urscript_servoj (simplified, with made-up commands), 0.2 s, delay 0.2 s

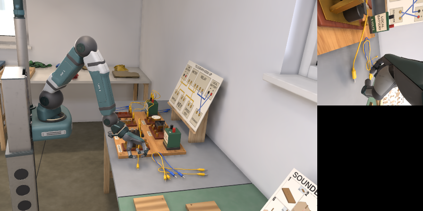R joints 39 29 136 -37 -51, 426 -320 55, 1 -61 -79, 100 -2 3, 11, tips 18 28 106, 18 66 108, 6 43 74. Torso joints 649. Base. Camera 0 -1443 755, 39 86 -33, 92 -39 7
servoj([0.6842, 0.5111, 2.3782, -0.6529, -0.8861])
rq_move(226)
set_thumb([0.018, 0.028, 0.106])
set_index([0.018, 0.066, 0.108])
set_middle([0.006, 0.043, 0.074])
set_torso([0.649])
set_base([0.000, 0.000, 0.0000])

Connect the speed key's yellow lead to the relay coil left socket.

servoj([0.6845, 0.5927, 2.3641, -0.7205, -0.8863])
rq_move(218)
set_thumb([0.018, 0.026, 0.106])
set_index([0.018, 0.068, 0.108])
set_middle([0.006, 0.043, 0.075])
set_base([0.000, 0.000, 0.0002])
